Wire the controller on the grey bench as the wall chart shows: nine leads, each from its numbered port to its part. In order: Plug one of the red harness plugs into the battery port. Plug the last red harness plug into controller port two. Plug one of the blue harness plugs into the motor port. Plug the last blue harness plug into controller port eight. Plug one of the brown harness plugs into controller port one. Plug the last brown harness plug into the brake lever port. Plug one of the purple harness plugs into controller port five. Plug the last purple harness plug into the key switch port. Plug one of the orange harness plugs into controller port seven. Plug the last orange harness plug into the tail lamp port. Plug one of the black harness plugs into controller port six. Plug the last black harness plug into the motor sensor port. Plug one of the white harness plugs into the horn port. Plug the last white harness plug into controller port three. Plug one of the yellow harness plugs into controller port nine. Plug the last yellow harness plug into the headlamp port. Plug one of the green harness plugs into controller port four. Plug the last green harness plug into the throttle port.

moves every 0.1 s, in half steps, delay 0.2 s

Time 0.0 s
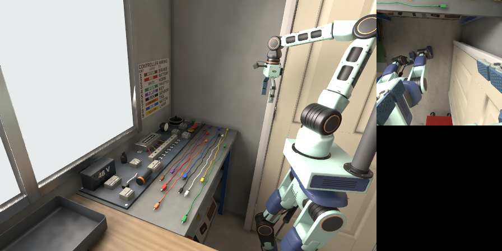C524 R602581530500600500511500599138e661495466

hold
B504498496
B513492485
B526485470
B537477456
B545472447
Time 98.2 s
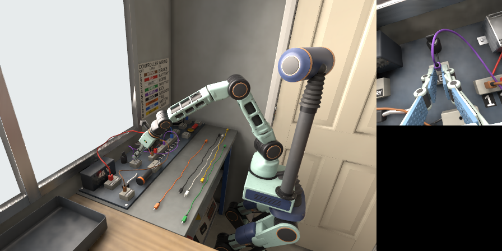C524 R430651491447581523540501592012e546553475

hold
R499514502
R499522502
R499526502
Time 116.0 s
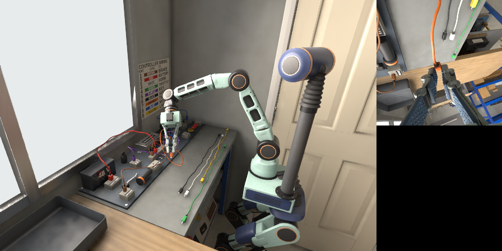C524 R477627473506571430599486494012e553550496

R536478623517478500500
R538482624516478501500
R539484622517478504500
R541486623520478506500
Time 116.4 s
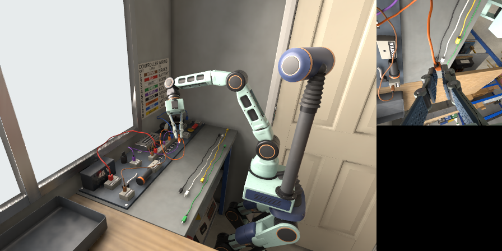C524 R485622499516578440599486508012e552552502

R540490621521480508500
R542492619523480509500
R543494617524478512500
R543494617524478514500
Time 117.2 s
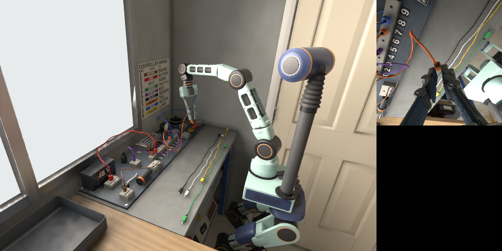C524 R504617551515595474594494534012e558551511

R548494616530480521500
R549496615530480523500
R551498616532480524500
R550502617533480526500
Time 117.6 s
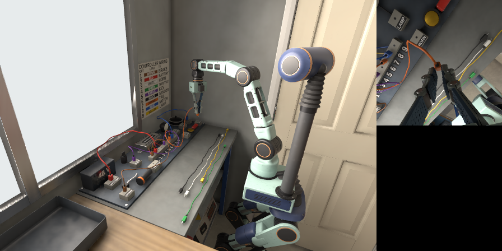C524 R515616577503600496588499547012e566548511

R548508616535482527500
R539522615535482527500
R532540615535480530500
R513566604532482527500
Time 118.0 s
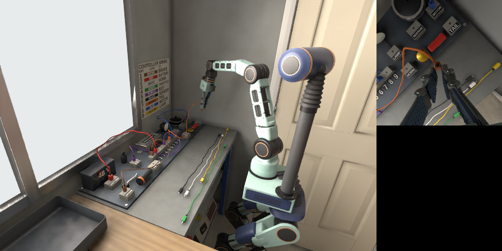C524 R526617602483597519580502560012e576545510

R498586591530484523500
R481596570523490519500
R474592548515494513500
R473572528510496507500
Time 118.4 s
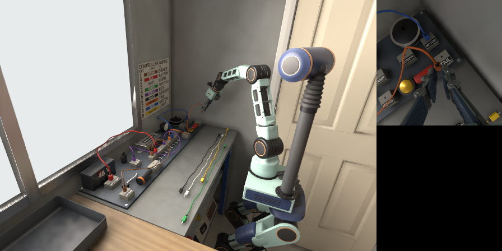C524 R528632623463586535571501570012e580546516

R477552518505498503500
R490526508
hold
hold
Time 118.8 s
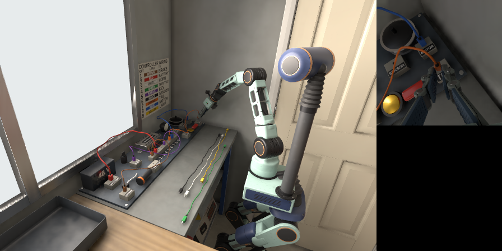C524 R523646629459582539570501572012e579551526

hold
R496512502502500501500
R492522504
R491526506
R493518507
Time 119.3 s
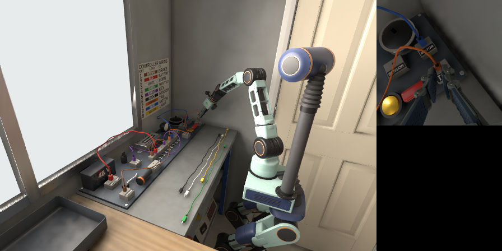C524 R523647629458582540570500572012e579552526

R495514504
R499512502
R500512500
hold
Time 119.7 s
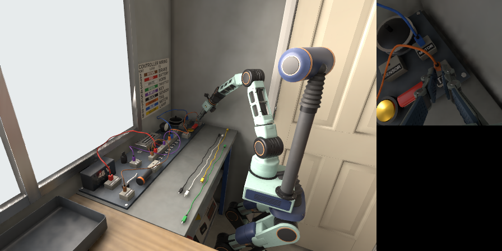C524 R522651630458581540570500572012e579553529

hold
R500514500
R499520502
R499526502
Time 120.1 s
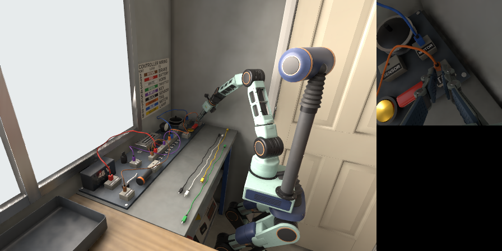C524 R522652630458581541570500572012e579553529

R499528502
R499528502
R500518500
R500508500497500498500
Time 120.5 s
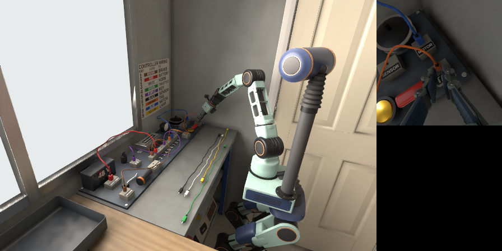C524 R522654630457581541569500572012e579554530

R500498500
R500496500
hold
hold
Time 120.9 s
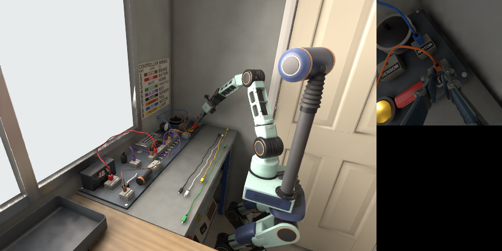C524 R522654630458581540569500572012e579554530

R500498500500500500510
hold
hold
hold
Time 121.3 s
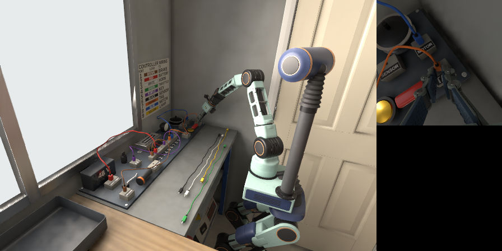C524 R521653630458581540569500572020e579554530

R505488496
R514468488
R523442477
R530422467497502501500
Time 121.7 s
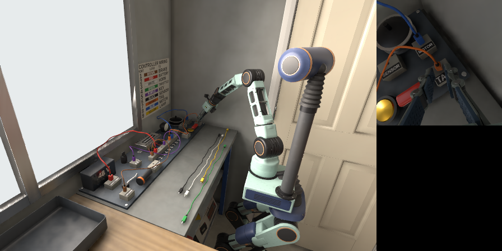C524 R523650629458581540570500572022e580552528

R530410453491508499518
R527408433485512497500
R517420409480516498500
R506438390473518496500
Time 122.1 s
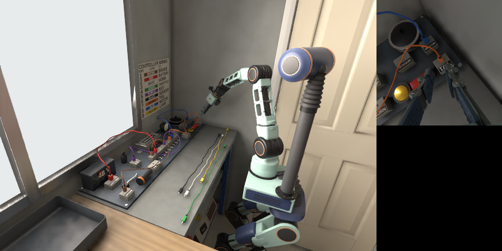C524 R528634621460583539572503569029e583546517

R492462382469520496500
R484480379467520494500
R478492378467518494500
R472500376466516493500
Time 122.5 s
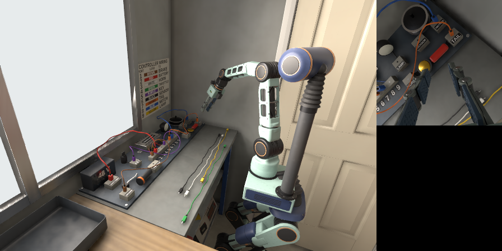C524 R528621594467591526583515554040e587540497

R470504379464516492500
R471506380464516492500
R471506377464516492500
R471504377463514494500
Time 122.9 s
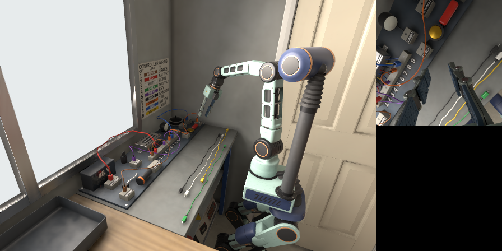C524 R522621571472596509589522541040e589539492

R470504379463514494500
R471506380464514492500
R470508379464514492500
R470508382463514494500
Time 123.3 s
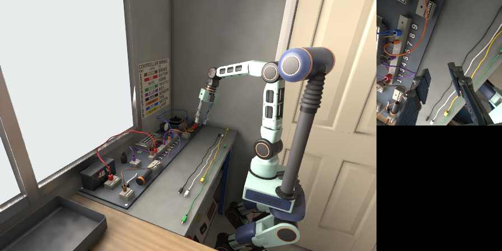C524 R516622545477596487594526524040e589538488

R471510380461514493500
R472514383463514494500
R472518383465514495500
R471520380466516493500
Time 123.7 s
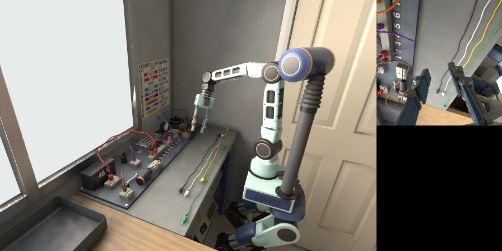C524 R509625516479590462597525504040e588538487

R472524383464516492500
R471530385464516492500
R469536386466518493500
R469540386467520494500
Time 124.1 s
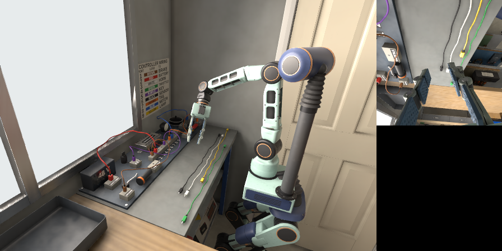C524 R503629494478581446598519489040e587538487

R472548393470520494500
R471560397470520494500
R473568408473520493500
R475574424477520494500
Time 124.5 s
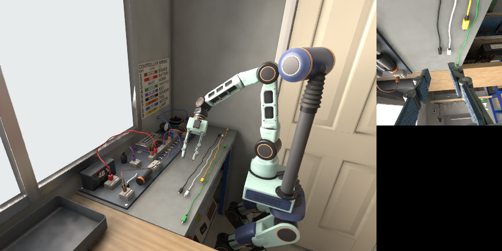C524 R497639470473568432596510472040e582539489

R482566446483516496500
R487554466490510498500
R493534483496506499500
R497516493
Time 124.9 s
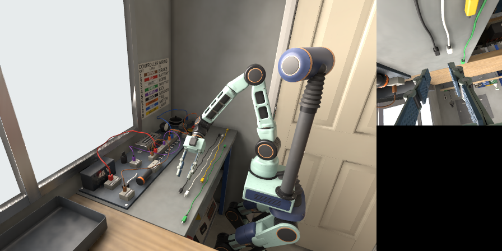C524 R492654455467558425591500459040e567544496

hold
hold
R495514489500494500481
R492526477501490503500
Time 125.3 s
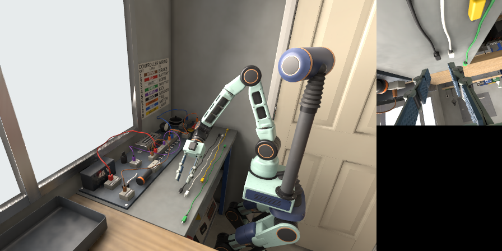C524 R491656454466557426591500458040e566544497

R491530482
R497526491500498500500e477516518
R498520499
R498512499
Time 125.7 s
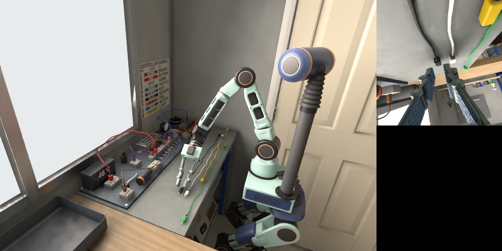C524 R490661450469557424593501463021e560547499

R500506500
hold
hold
R500500500500500500479
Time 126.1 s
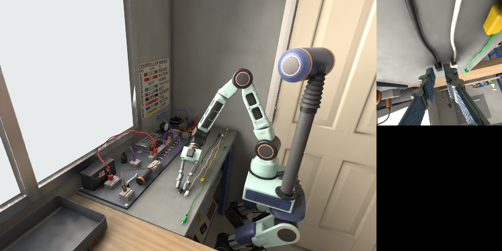C524 R490664450469557424593500463021e558549502

hold
hold
hold
hold
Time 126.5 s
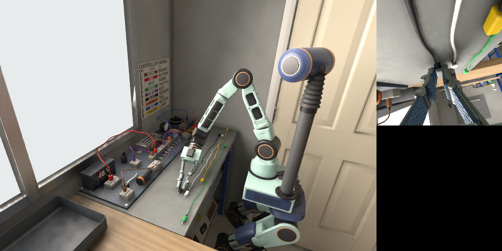C524 R490664450469557424593500463012e558549502

hold
hold
hold
R502480508502496501500
R504458519503492502500
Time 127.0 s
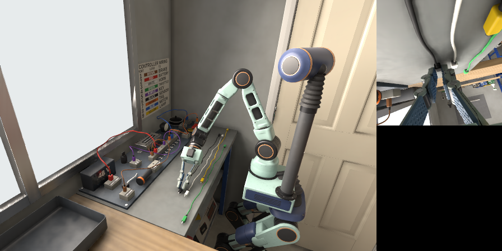C524 R490664450469557424593500463012e558549502

R503434531506482502500
R502422543509474504500
R499414558517464507500
R498412569524460512500
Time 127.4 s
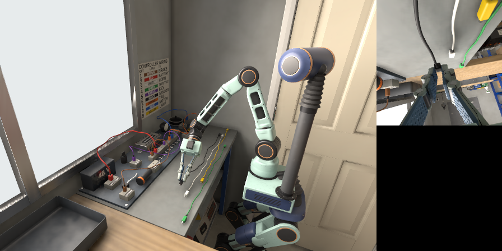C524 R490653455475560424596503471012e564546499

R495418577527460514500
R495426584530462516500
R492436592535464520500
R492446592538466522500
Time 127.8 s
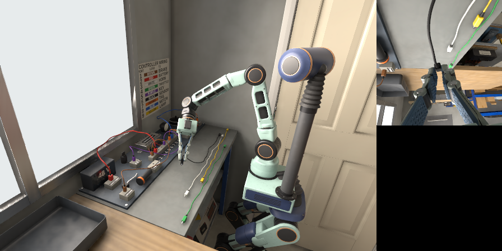C524 R489633473491574433599516504012e571542495

R491454594540468523500
R491464594542470524500
R491470596543472525500
R493476595545472526500
